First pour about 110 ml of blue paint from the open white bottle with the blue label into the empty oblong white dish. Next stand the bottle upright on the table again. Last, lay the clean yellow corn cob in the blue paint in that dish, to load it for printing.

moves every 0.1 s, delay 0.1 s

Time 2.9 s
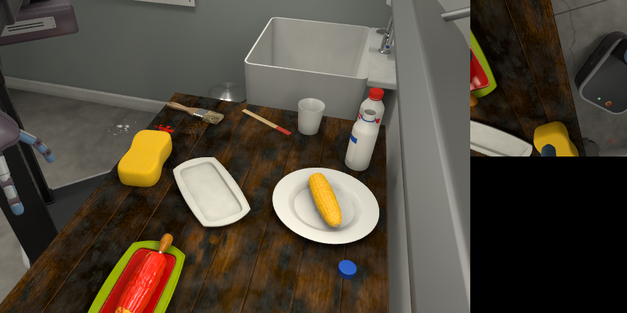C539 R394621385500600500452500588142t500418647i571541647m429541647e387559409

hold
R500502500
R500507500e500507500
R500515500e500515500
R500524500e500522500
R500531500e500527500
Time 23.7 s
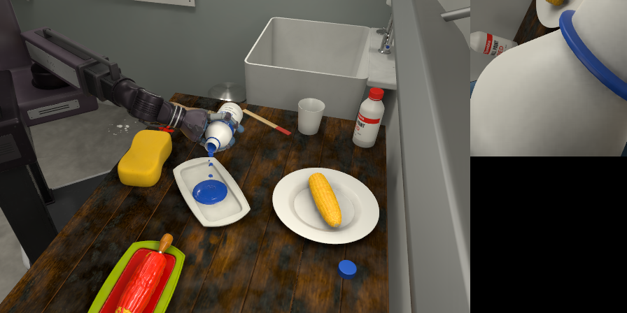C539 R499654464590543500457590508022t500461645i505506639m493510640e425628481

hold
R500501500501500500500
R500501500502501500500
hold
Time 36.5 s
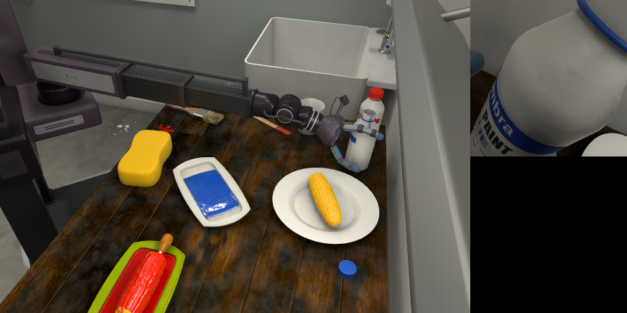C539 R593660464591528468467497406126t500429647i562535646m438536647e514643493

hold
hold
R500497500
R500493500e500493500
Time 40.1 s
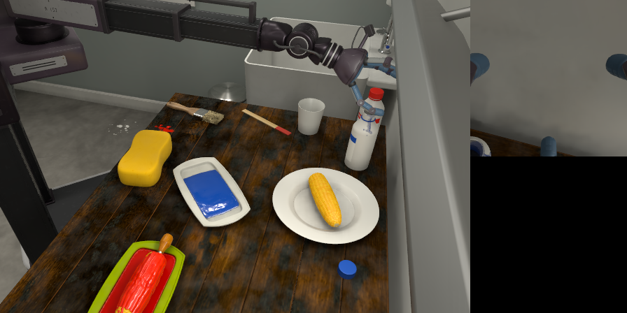C539 R596610453588533465462501407116t500433647i556532646m443533647e518589486

R496542448523513515500t500499500i498499500m501499500
R489544454525514517500t500503501i494496501m506497501
R483544462525515517500t500501500i500500501m501500500
R478543468525516518500t500502500i501501500
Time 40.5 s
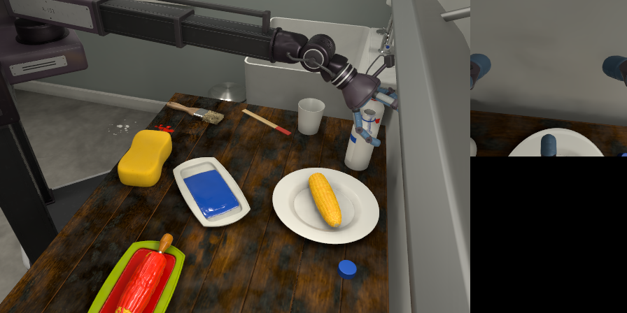C539 R594624435574557465447517417109t500435647i553530647m447531647e525589470

R474540474525518519500m498501500
R470538478524519519500
R466534483523520520500m499500500
R463530487523520520500
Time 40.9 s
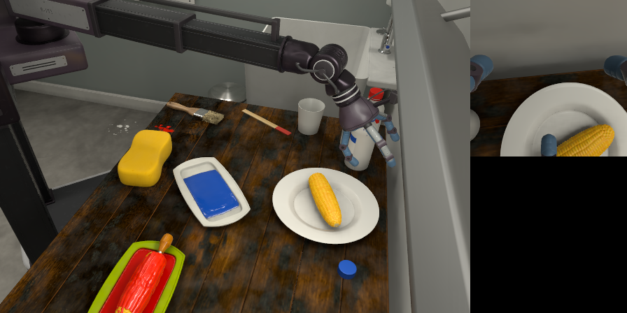C539 R584639426553580472427526437111t500436647i555532646m445532647e529589457

R461526491522521521500
R460522493520522521500
R461517497518521521500
R462512499516520520500
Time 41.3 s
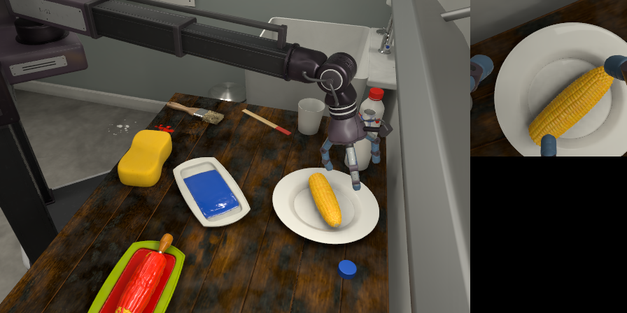C539 R569648424526596485409519464111t500436647i555532646m445532647e532589447

R467507500513517517500
R473504500510514514500
R482502501507509510500
R488500501504506507500
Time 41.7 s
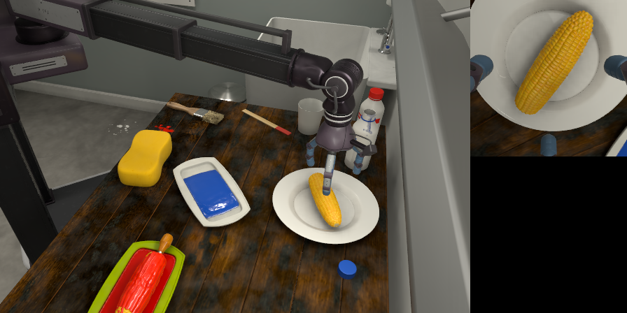C539 R558651424505600497401504485111t500436647i555532646m445532647e533589439

hold
R498500500501501502500
hold
R500500500
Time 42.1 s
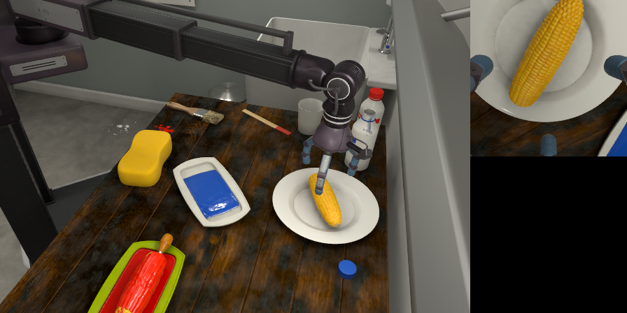C539 R555651424500600500401500489111t500436647i555532646m445532647e534589438

hold
hold
R500504500e500505501
R500512500e500512500
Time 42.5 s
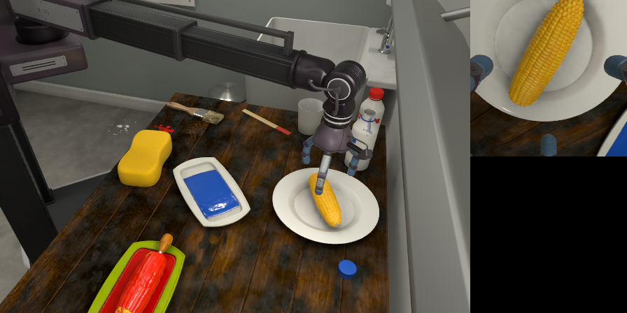C539 R555651424500600500401500489111t500436647i555532646m445532647e534589437

R500522500e500520500
R500530500e500526500
R500534500e500528500
R500534500e500528500
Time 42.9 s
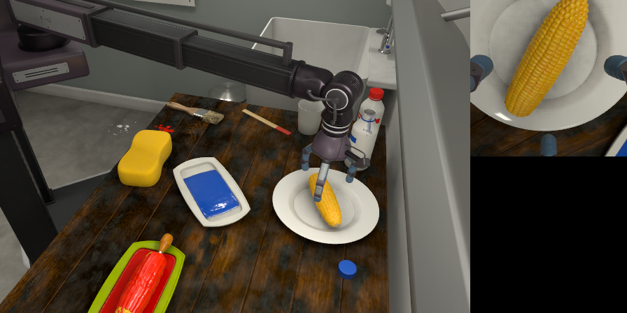C539 R555658424500600500401500489111t500436647i555532646m445532647e534595437

R500534500e500528500
R500533500e500528500
R500529500e500528500
R500520500e500521500
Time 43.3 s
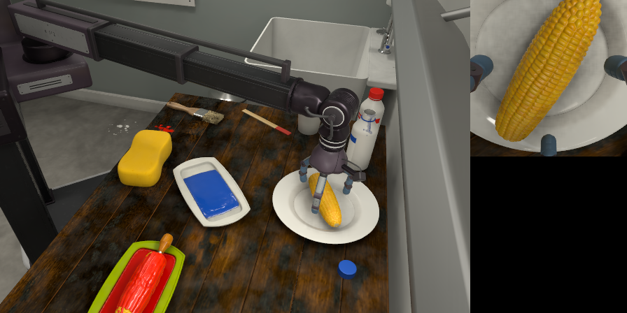C539 R555668424500600500401500489111t500436647i555532646m445532647e534605437

hold
hold
hold
hold
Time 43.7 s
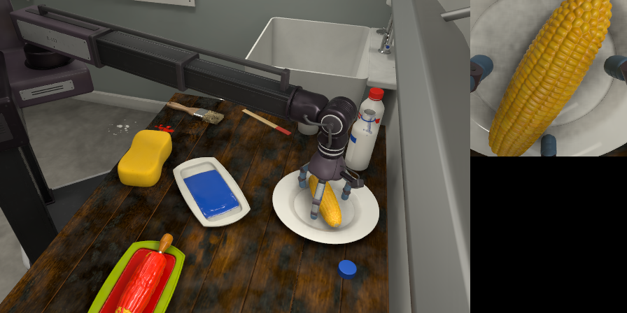C539 R555672424500600500401500489111t500436647i555532646m445532647e534610437

Rt500501500i499499500
Rt500506500i494496500m505497500
Rt500512500i490494500m510494500
Ri489494500m510494500
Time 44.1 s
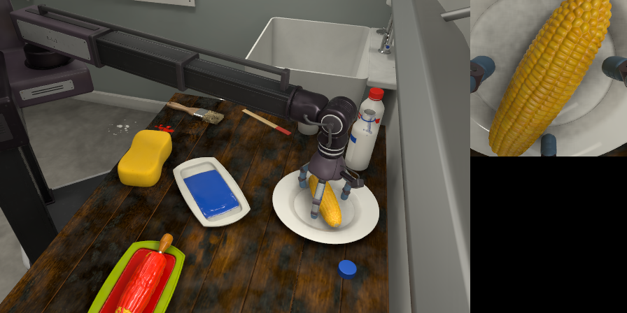C539 R555671424500600500401500489104t500440647i552530646m447530647e534610437

Rt500507500i489494500m510494500
Rt500504500i489494500m510494500
Rt500504500i490494500m510494500
Rt500506500i490494500m510494500
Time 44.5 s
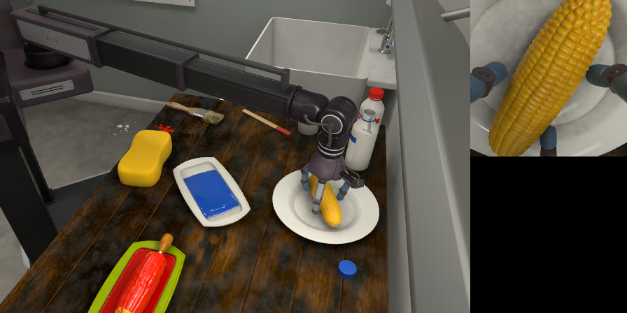C539 R555672424500600500401500489078t500450647i539522646m460523647e534610437

Rt500509500i490494500m507496500
Rt500512500i496497500m498501500
Rt500502499i498498499m503498499
Rt500505498i492494497m510493497
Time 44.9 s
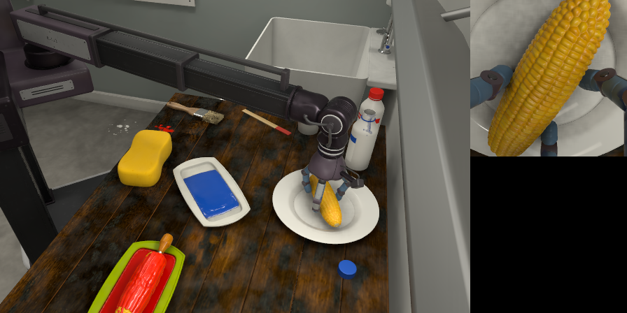C539 R555671424500600500401500489067t500456647i532520647m464522647e534610437

Rt500509497i487490495m516489495
Rt500511498i487491496
Rt500514498i488490497m509492498
Rt500515498i490490497m506493499
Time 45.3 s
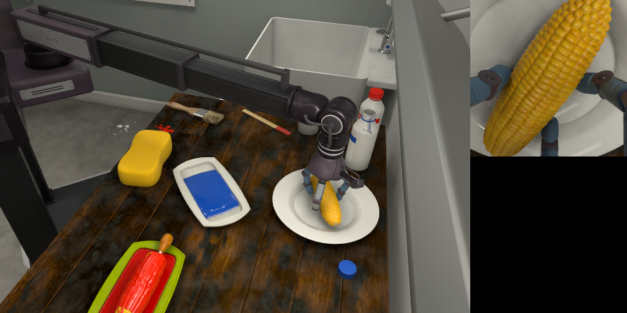C539 R555672424500600500401500489059t500454646i528519646m472518645e534610437

Rt500514498
Ri491488496m506493498
hold
R500497500
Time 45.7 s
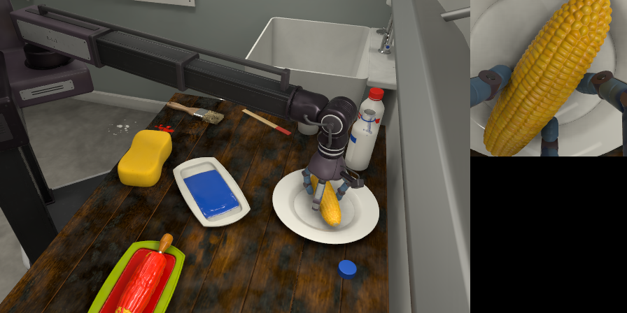C539 R555672424500600500401500489059t500454646i528519646m472518646e534610437

R500490500i492487496m506492498e500491501
R500481500e500482501
R500473500e500475501
R500469501i492487496m504492498e500472501
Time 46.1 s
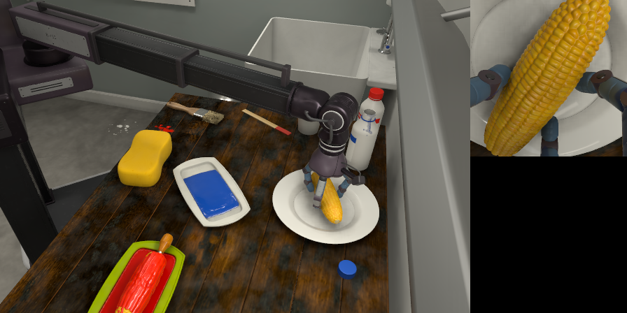C539 R555668424500600500401500489059t500454647i529518646m472518646e534607437

R500472500e500473501
R500479500e500480501
R500489500e500490500
Re499498500
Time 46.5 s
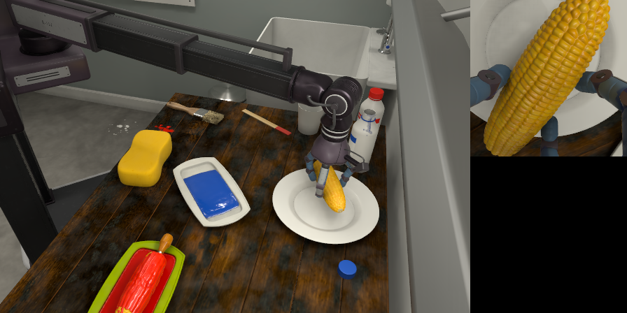C539 R555659424500600500401500489059t500453647i529517646m472517646e534598437

Ri493487496m503492498
hold
hold
R494499500m502492498
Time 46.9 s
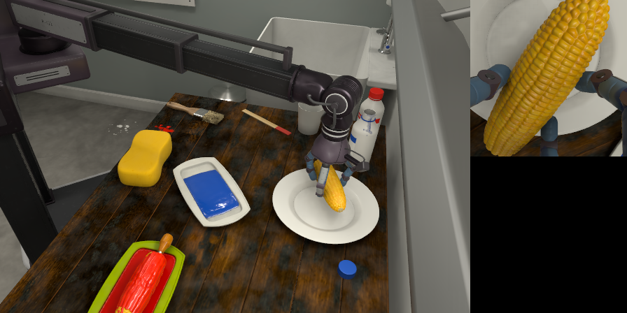C539 R555659424500600500401500489060t500453647i529517646m472517646e534597437

R486499500500499500500
R472499501500497500500
R459500502500495500500
R446500503500493499500i493488496m501491498
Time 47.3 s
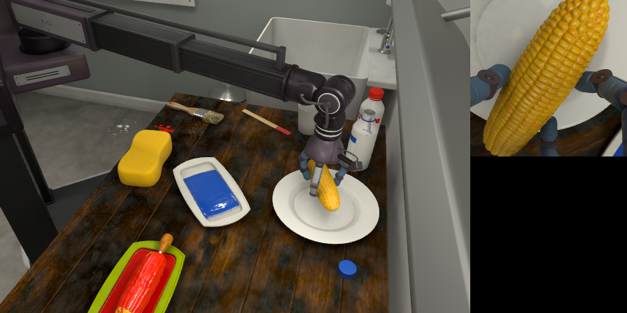C539 R550659425500600500401500487060t500453647i529517646m472517646e530597438

R438500504500492499500
R434499506500491500500
R433499507500491500500
R433499508500492501500
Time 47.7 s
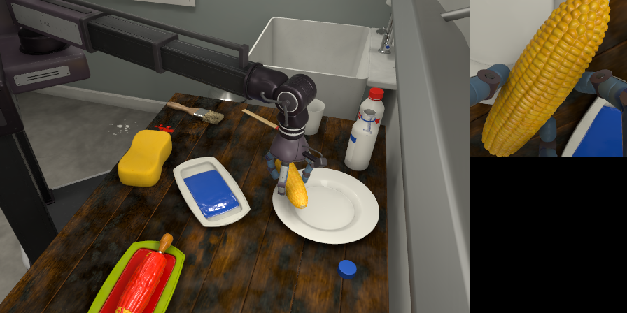C539 R529659426500600500403500477060t500453647i528517646m471516646e511597440

R434500510500492500500
R434500511500492500500
R435500513500491500500
R438500513500491500500
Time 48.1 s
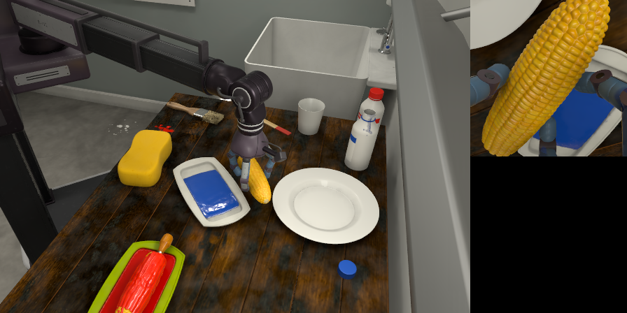C539 R506659430500600500405500468060t500453647i528517646m471516646e488597444

R442500513500492501500
R452500512500494500500
R461500511500495500500
R474500508
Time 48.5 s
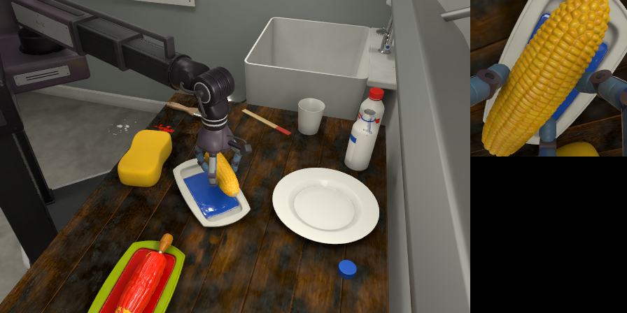C539 R487659434500600500409500459060t500453647i528517646m471516646e469597450

R483500506500497501500
R491500503
R496500501
hold
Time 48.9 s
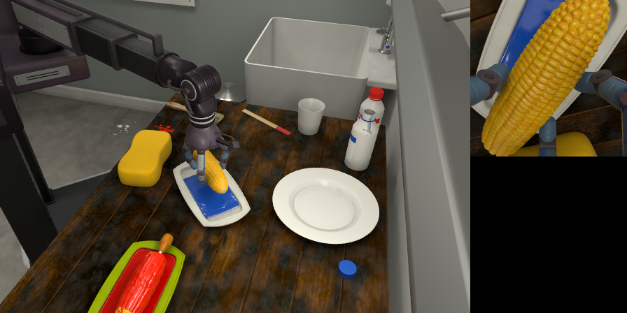C539 R481659436500600500410500456060t500453647i528517646m471516646e462597453

hold
hold
hold
R500502500e499503500
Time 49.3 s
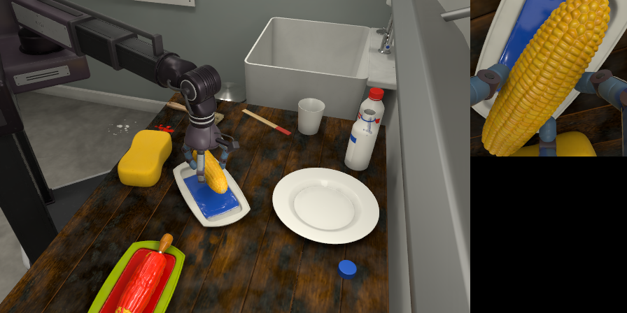C539 R481659436499600500410499456060t500453647i528517646m471516646e462597453

R500509500e499510500
R500518500e499518500
R500527500e499525500
R500530500e499528500
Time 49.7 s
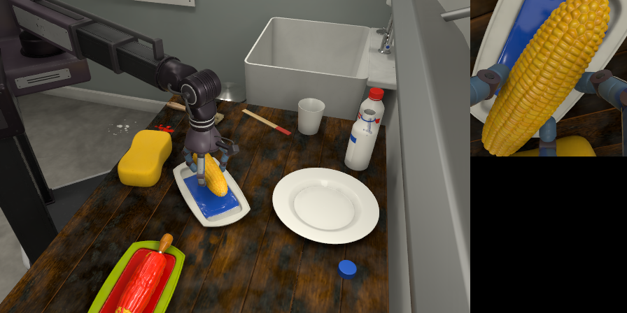C539 R481662436499600500410499456060t500453647i528517646m471516646e462600453

R500529500e499528500
R500522500e499523500
Re499513500
hold
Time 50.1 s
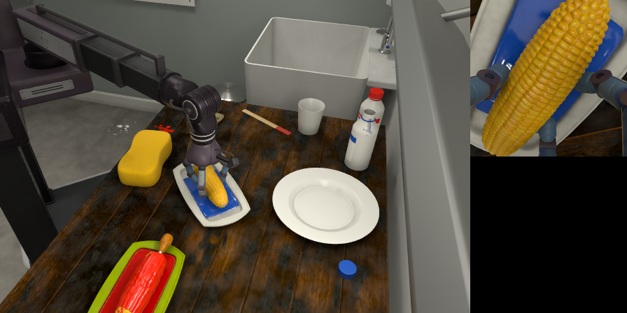C539 R481672436499600500410499456060t500453647i528517646m471516646e462609453

hold
hold
R500500501500500499500m501493499
hold
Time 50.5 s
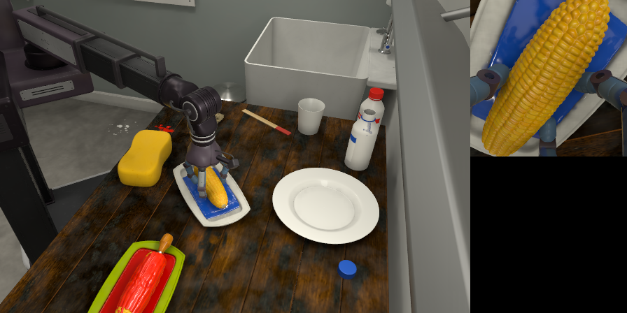C539 R481672436499600500410499456060t500452647i528517646m471516646e462610452

R500501500t500511498i495493498m501495499
R500501500t500503500i499498500m501498500
Rt500499500i501500500m499500500
Rt500499500i502500500m499501500
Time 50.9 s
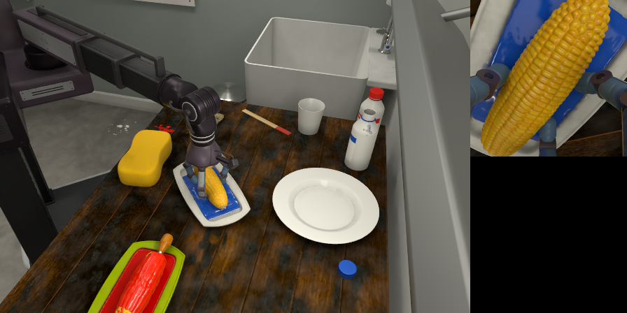C539 R481672436500600500410500456061t500452647i528518646m471516646e462610453

Rt500498500i502500500m498501500
Rt500498500i502501500m497501500
Rt500494500i508504500m491504500
Rt500490500i518509500m484509500
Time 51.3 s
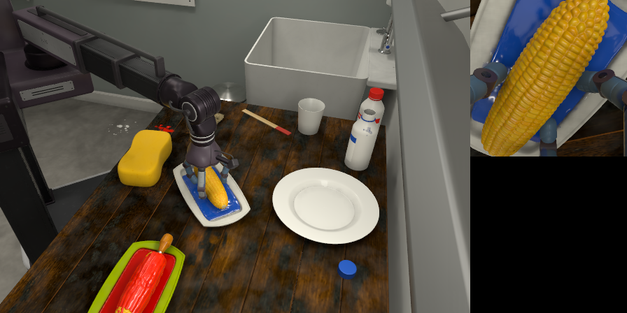C539 R481672436500600500410500456066t500449647i531519646m468518646e461611453

Rt500487500i519510501m482511501
Rt500492499i514507500
Rt500498500
Rt500503500
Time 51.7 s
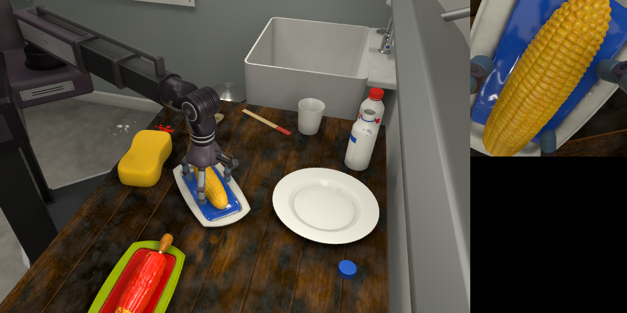C539 R481672436500600500410500456102t500437646i549529647m451528647e462611453

Rt500504500
hold
Rt500502500
hold
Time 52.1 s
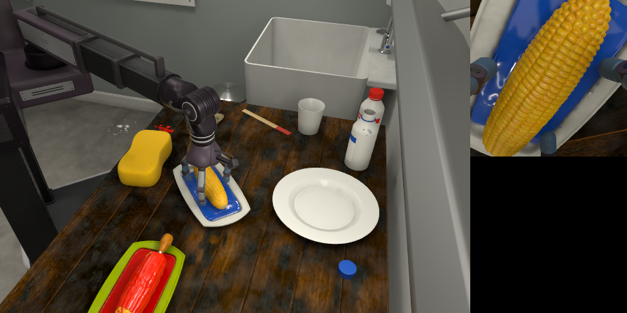C539 R481672436500600500410500456101t500441646i551529646m449529647e462611453

hold
R500499500
R500495500e501496500
R500489500e501489500
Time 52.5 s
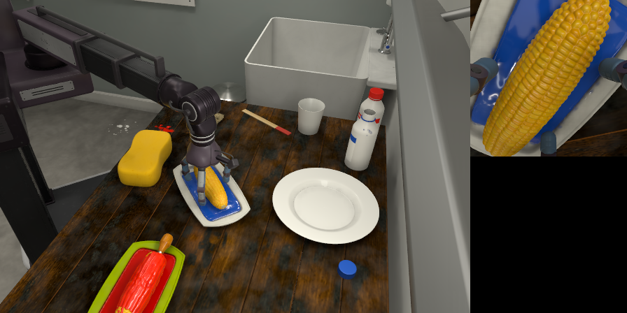C539 R481672436500600500410500456101t500441647i551529646m449529647e461611453

R500480500e501481500
R500472500e501475500
R500465500e500472500
R500464500e500472500
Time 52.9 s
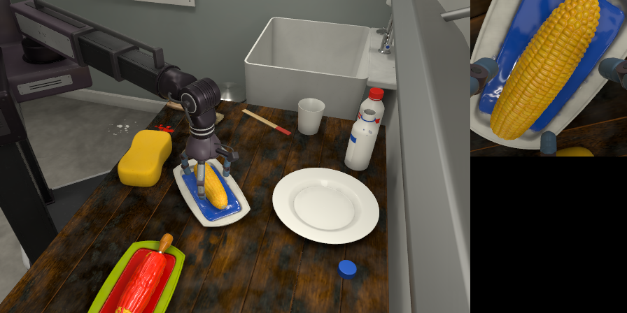C539 R481665436500600500410500456101t500441647i551529646m449529647e462605453

R500465500e500472500
R500465500e501472500
R500465500e501472500
R500466500e501472500
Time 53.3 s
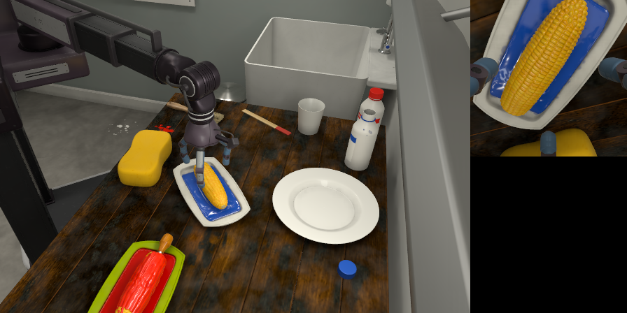C539 R481655436500600500410500456101t500441647i551529646m449529647e461595453

R500465500e501472500
R500468500e501472500
R500473500e500473500
R500482500e500482500
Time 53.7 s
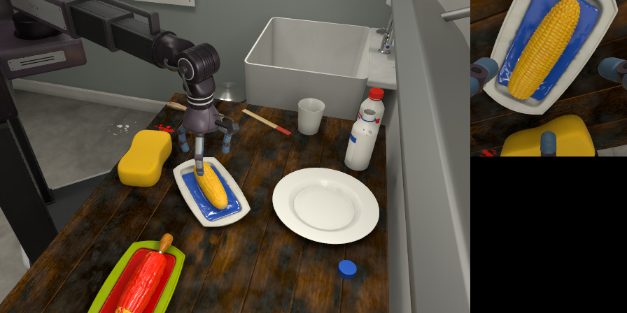C539 R481645436500600500410500456101t500441647i551529646m449529647e462585453

hold
hold
hold
hold
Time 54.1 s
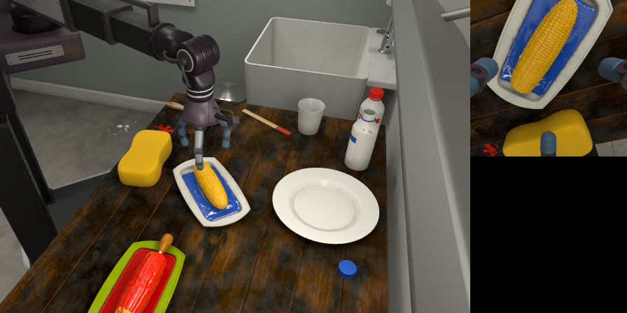C539 R481642436500600500410500456101t500441647i551529646m449529647e462580453

hold
hold
hold
hold
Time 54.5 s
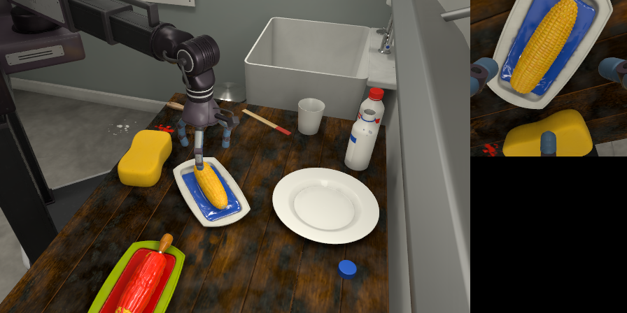C539 R481642436500600500410500456101t500441647i551529646m449529647e462581453

hold
hold
hold
hold
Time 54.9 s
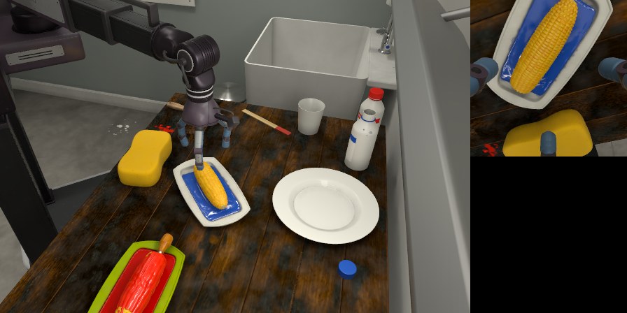C539 R481642436500600500410500456101t500441647i551529646m449529647e462581453

hold
hold
hold
